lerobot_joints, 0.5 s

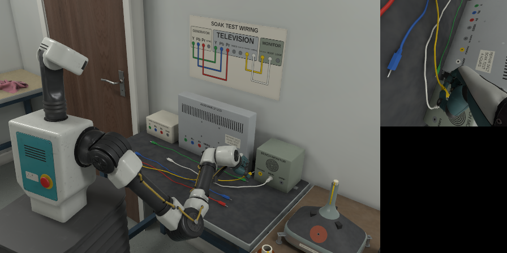R joints 15 38 105 25 -65 -53, 547 -469 848, 39 -64 -67, 72 66 -21, 0, tips 20 37 105, 18 57 108, 6 46 62, -10 43 56, -22 42 51. Torso joints 272. Base. Camera -692 -798 1703, 81 39 -44, 44 -90 0
{"j1.pos": 15.5, "j2.pos": 38.2, "j3.pos": 104.7, "j4.pos": 25.4, "j5.pos": -64.8, "j6.pos": -53.0, "grip.pos": 0, "thumb_x.pos": 19.6, "thumb_y.pos": 37.2, "thumb_z.pos": 105.3, "index_x.pos": 18.5, "index_y.pos": 56.9, "index_z.pos": 108.0, "middle_x.pos": 6.4, "middle_y.pos": 45.6, "middle_z.pos": 61.9, "ring_x.pos": -10.0, "ring_y.pos": 43.2, "ring_z.pos": 56.0, "little_x.pos": -21.8, "little_y.pos": 42.1, "little_z.pos": 50.8, "t1.pos": 272.2, "forward.pos": 0.0, "left.pos": 0.0, "turn_left.pos": 0.0}

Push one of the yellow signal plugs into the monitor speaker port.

{"j1.pos": 23.0, "j2.pos": 41.4, "j3.pos": 90.9, "j4.pos": 46.2, "j5.pos": -63.9, "j6.pos": -76.8, "grip.pos": 0, "thumb_x.pos": 20.5, "thumb_y.pos": 54.8, "thumb_z.pos": 94.5, "index_x.pos": 22.1, "index_y.pos": 39.4, "index_z.pos": 96.3, "middle_x.pos": 6.4, "middle_y.pos": 45.6, "middle_z.pos": 62.0, "ring_x.pos": -10.1, "ring_y.pos": 43.4, "ring_z.pos": 55.4, "little_x.pos": -21.6, "little_y.pos": 42.1, "little_z.pos": 50.3, "t1.pos": 272.2, "forward.pos": 0.0, "left.pos": 0.0, "turn_left.pos": 0.0}
